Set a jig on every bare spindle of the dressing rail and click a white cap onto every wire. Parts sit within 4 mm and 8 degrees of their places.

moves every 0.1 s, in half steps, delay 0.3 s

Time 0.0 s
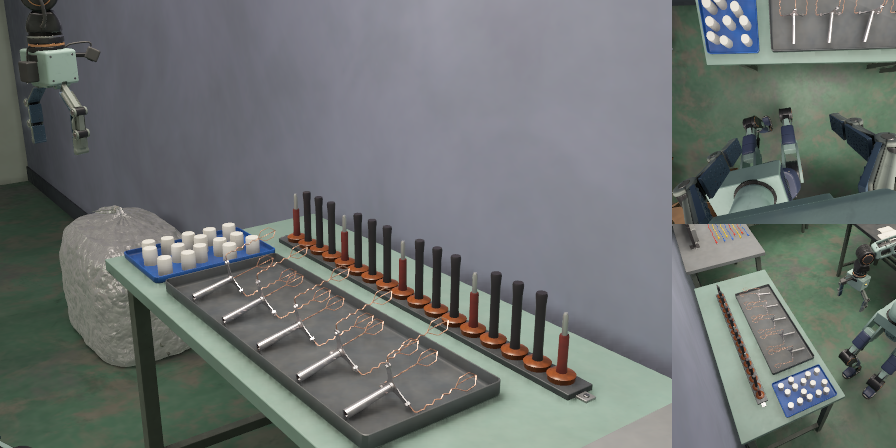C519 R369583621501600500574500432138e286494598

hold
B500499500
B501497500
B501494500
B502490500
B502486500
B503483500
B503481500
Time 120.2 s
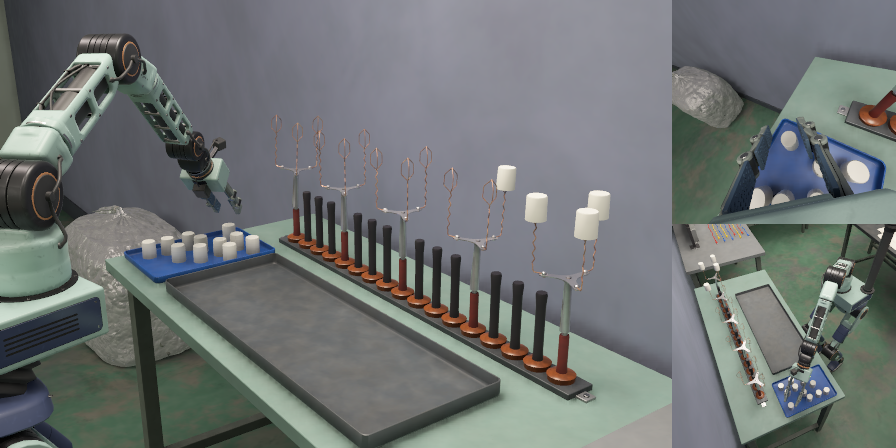C519 R428648738520571568596500472046e395544624

R502538498
R502542498
R500538500500502500500
R500530500
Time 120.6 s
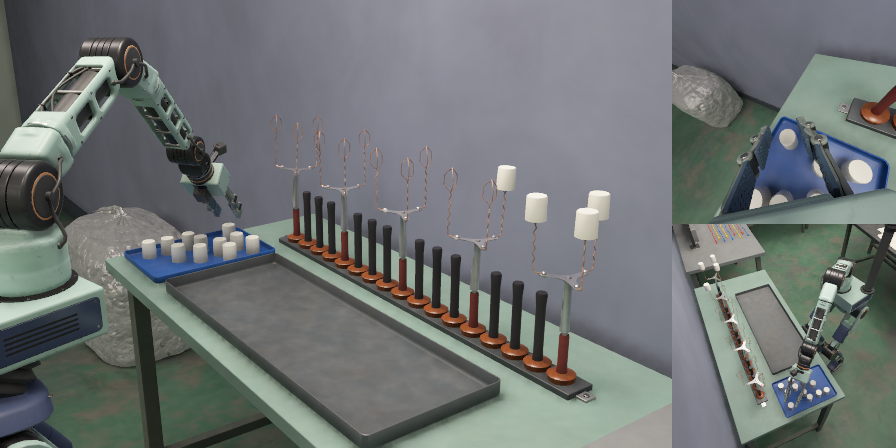C519 R428652738520571568596500472046e396545625

R498522500
R500518500
R500510500
hold
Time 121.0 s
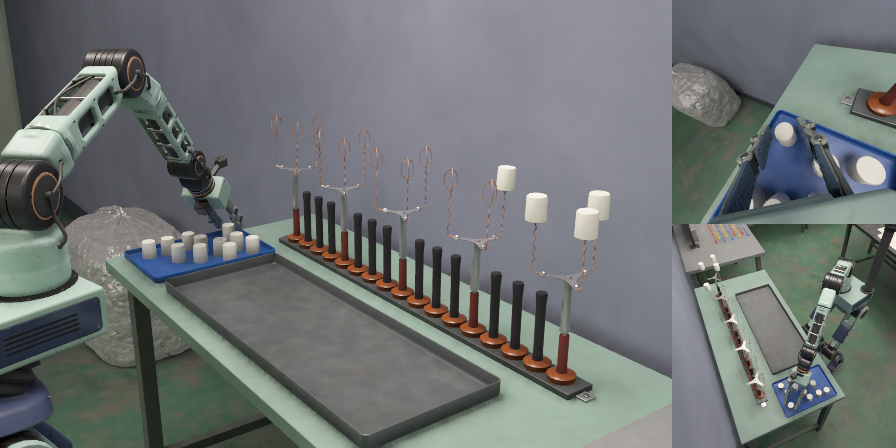C519 R428659737520571568596500472046e396551627

hold
R500500500500500500460
R500500500500500500460
R500500500500500500460
R500500500500500500461
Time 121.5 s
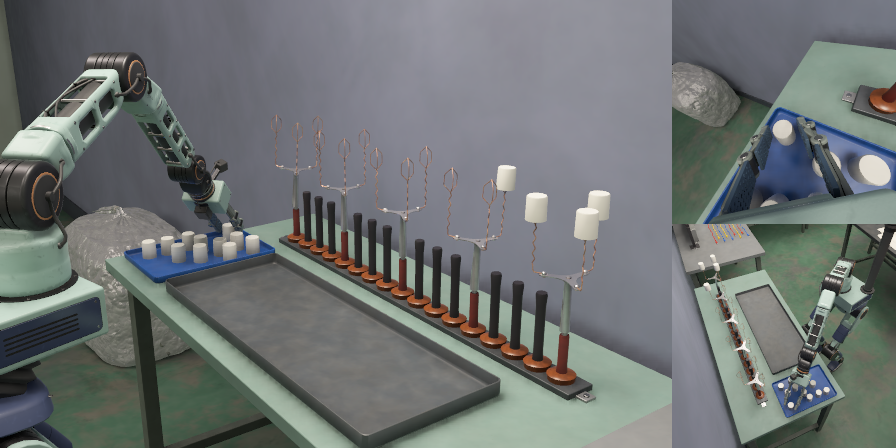C519 R428661737520571568596500472046e396552628

hold
hold
hold
hold
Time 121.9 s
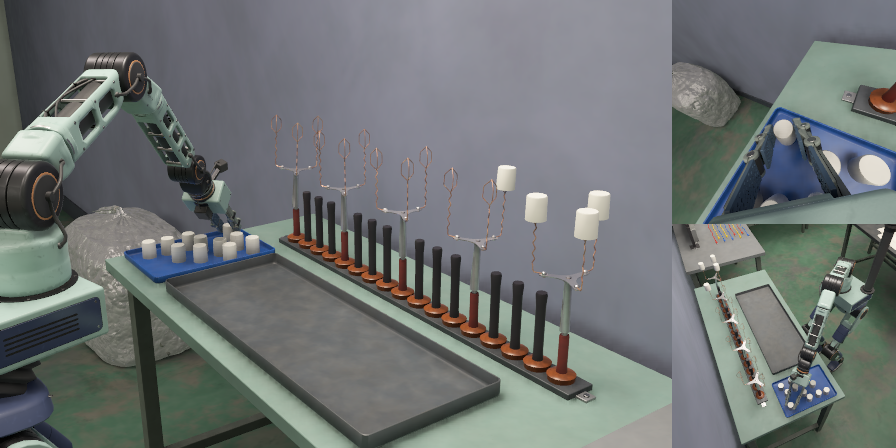C519 R429661737520571568596500472032e396552628

R500482500
R500458498
R505428493
R513408484500502500500
R525410462500506500500
R536420441500510500500
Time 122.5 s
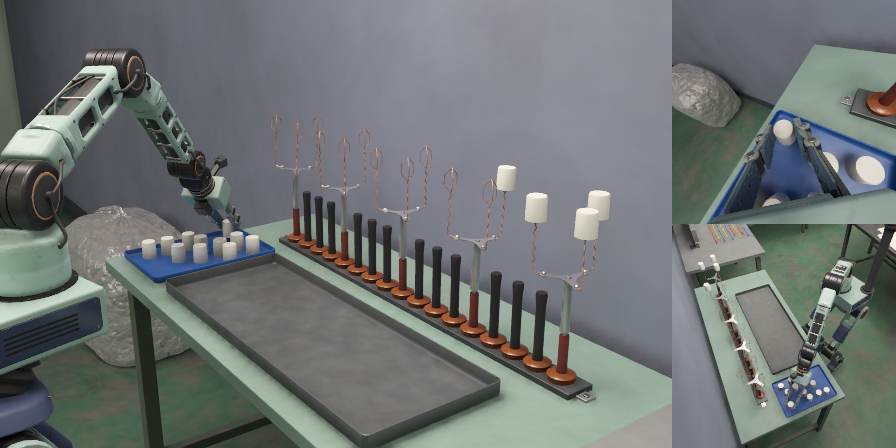C519 R429657737520571568596500472032e396549627

R546432429500510500500
R551440423498510500500
R552446421498510500500
R554450420498512500500
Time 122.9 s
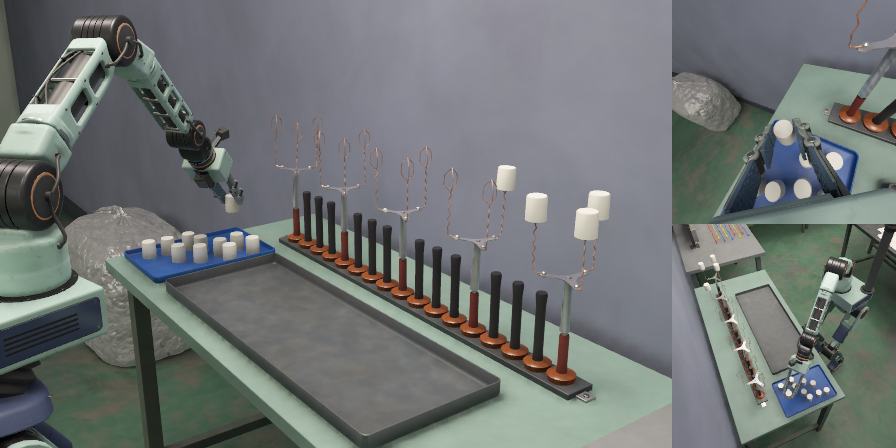C519 R433638729523570567595500468032e396533618

R557454416500514502500
R557456416500514502500
R557458414498512500500
R555460414498514500500
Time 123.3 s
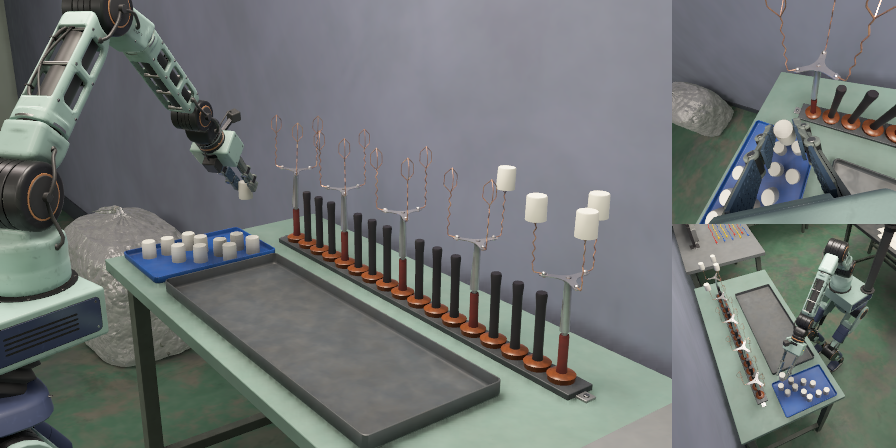C519 R444625712529570565592500460032e398519605

R557462416500516500500
R559462415500516500500
R559462417498516500500
R561462417498516500500
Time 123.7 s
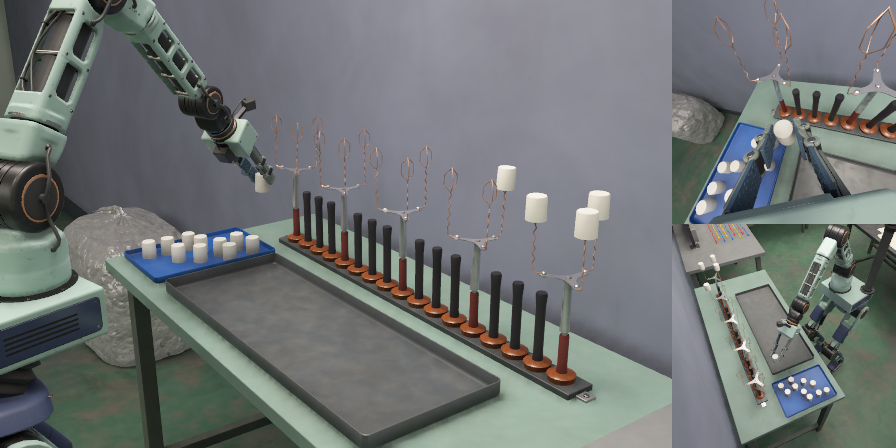C519 R456616693535571562587500451032e400510591

R563464417500518500500
R562464419500518500500
R564464418498518500500
R566464420498518500500
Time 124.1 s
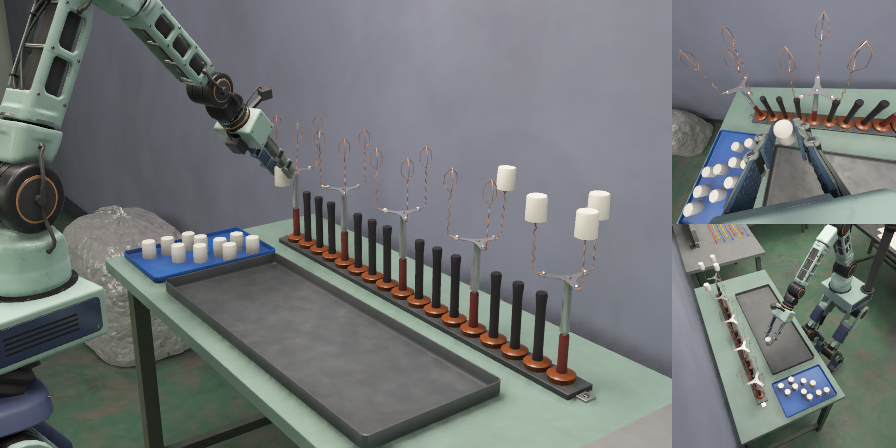C519 R469607673542571557581500441032e399503579

R568466420500520500500
R570466420500520500500
R570466422500518500500
R572466423500518500500
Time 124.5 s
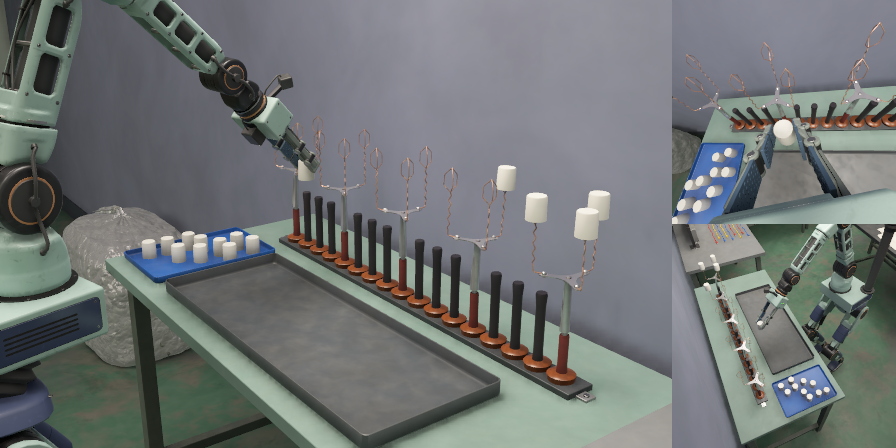C519 R483599655549571551572500430032e398499569

R573468425500520498500
R575468427498520500500
R577468428498518500500
R579470428500518500500e516504501
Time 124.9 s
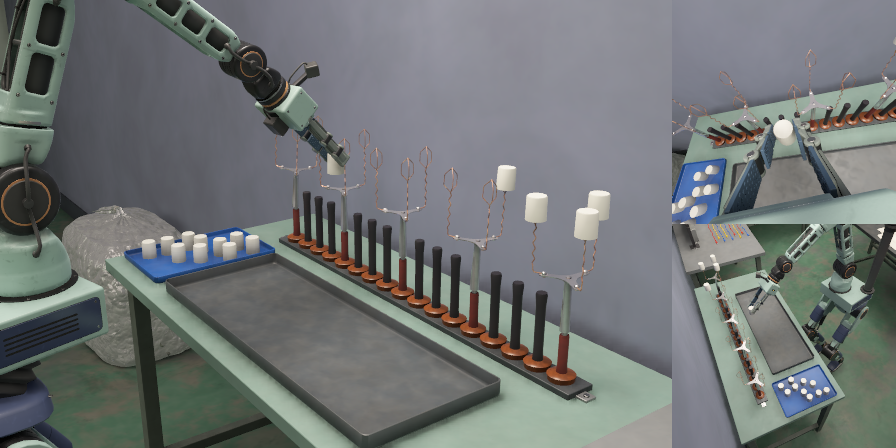C519 R498592638556571544561500421032e398498562

R581470430500516498500
R580472434500514498500
R583472431500512498500
R583472431500510500500
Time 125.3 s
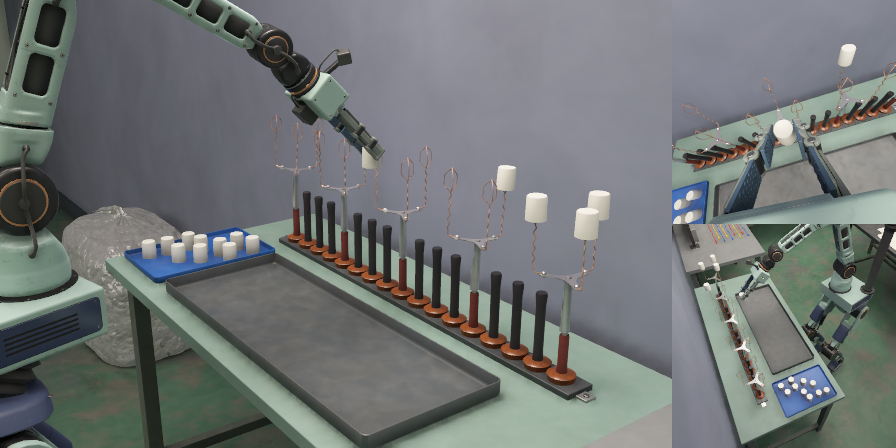C519 R515585621561571535549500413032e401498561

R582474433500510500500
R582478433500510498500
R583480431500510498500
R583482431500512498500
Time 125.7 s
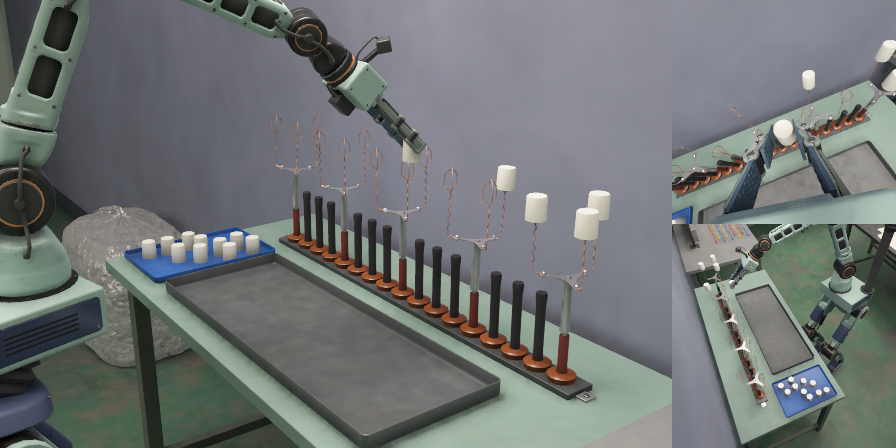C519 R533578606564571529541500409032e409501560

R578492434500512498500
R570502443500512498500
R547514461500510498500
R519522485
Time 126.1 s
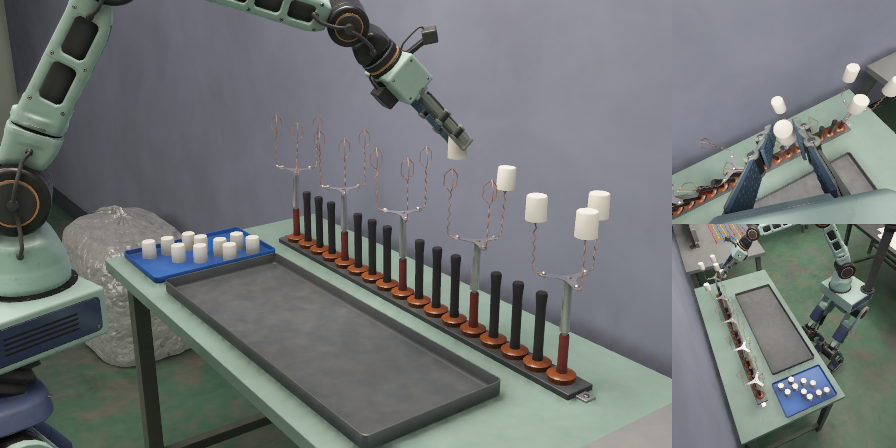C519 R551573590566571524534500406032e420506558

R503514496
hold
hold
hold
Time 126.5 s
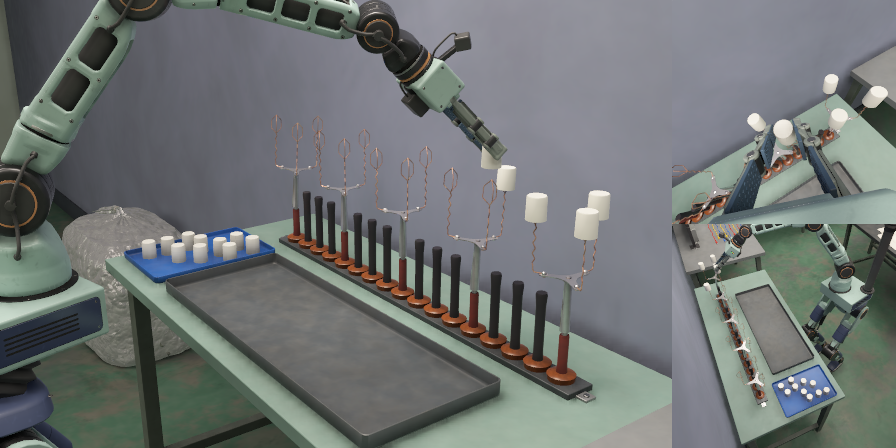C519 R561576582568570520528500404032e428511558

hold
R498512500
R496526499498500502500
R496538497
R496542497
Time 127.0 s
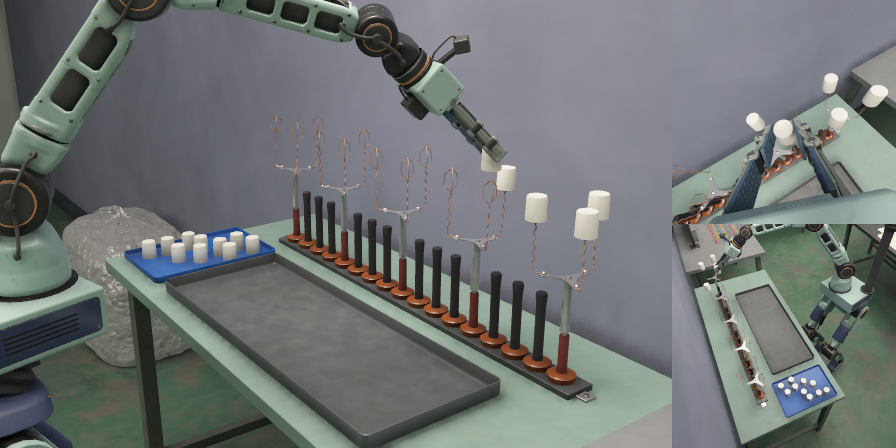C519 R561577582568570520528500404032e428511558

R495542495
R491540494
R493534495
R496528497
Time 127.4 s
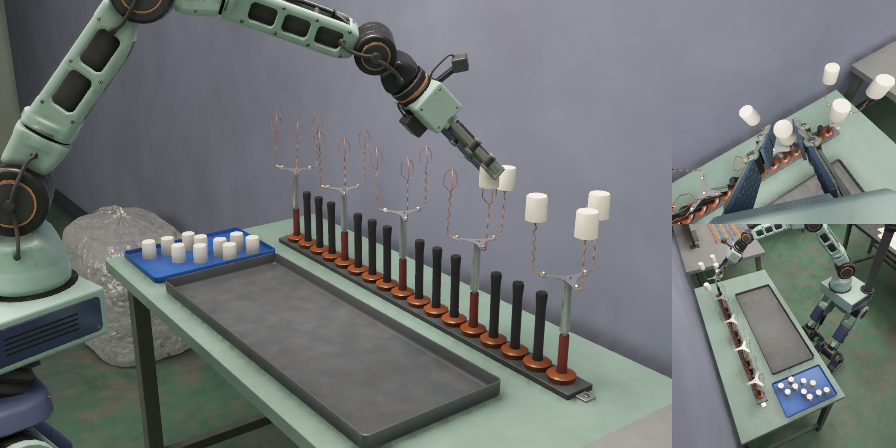C519 R560585581568571519528499404032e429512558

R498524500
R498524502
R499524504
R497520506
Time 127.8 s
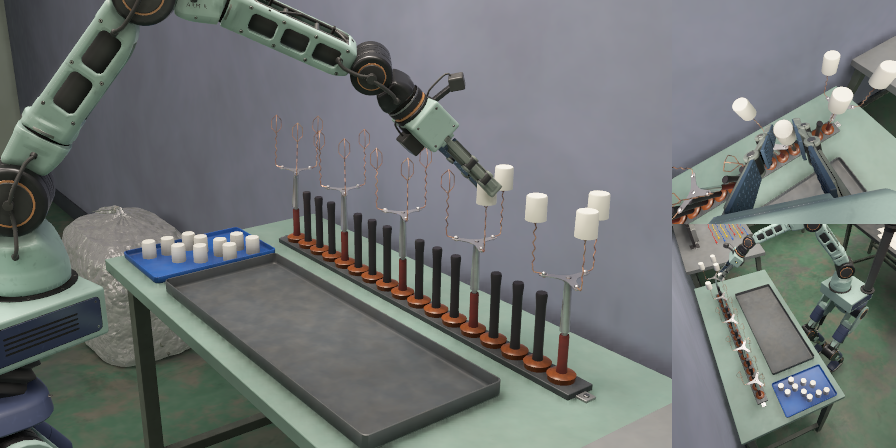C519 R559591580568570519528499404032e430512556

R497510508
R499498508
R499490508
R499486504
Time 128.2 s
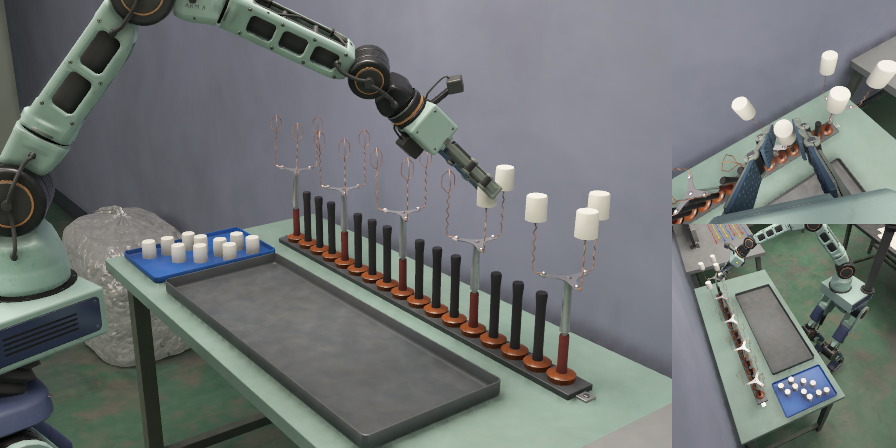C519 R559592579569570519527499404032e430512556

R500486502
hold
hold
hold
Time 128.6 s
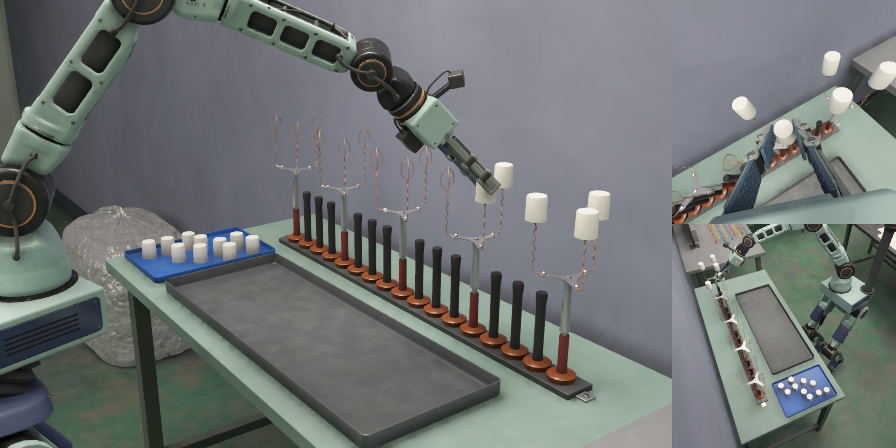C519 R559590580568571519528499404032e429512557

hold
R500506500502498498500
R502510502500494498514
R502508502
hold
